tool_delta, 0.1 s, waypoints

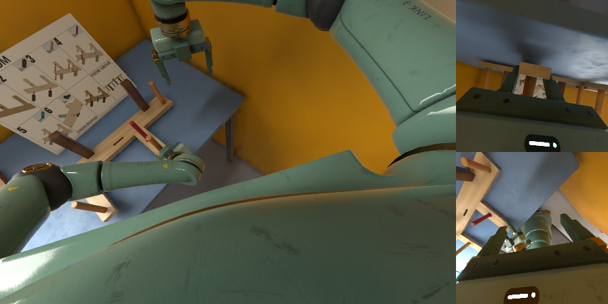R -113 362 385, 1 100 -1, 95 -1 31, 110. L -242 585 240, -62 61 50, -64 0 -77, 48. Base. Camera 629, -1 93 38, 100 1 0

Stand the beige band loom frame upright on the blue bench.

R500501500501499500500 L484499488500508500490 B500501500
